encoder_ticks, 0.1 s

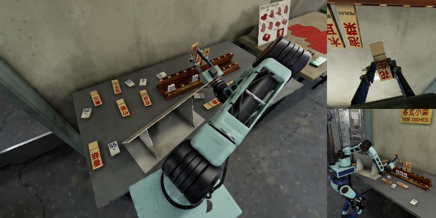R joints 76 62 18 101 108 89 -4, 523 -393 1026, 94 8 33, 2 96 -26, 41. Torso joints 331. Base. Camera -14 99 1460, 53 -29 -80, -48 -88 0
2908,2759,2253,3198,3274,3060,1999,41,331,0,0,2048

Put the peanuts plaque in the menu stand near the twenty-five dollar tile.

2887,2746,2274,3266,3337,2975,2091,30,331,0,0,2048
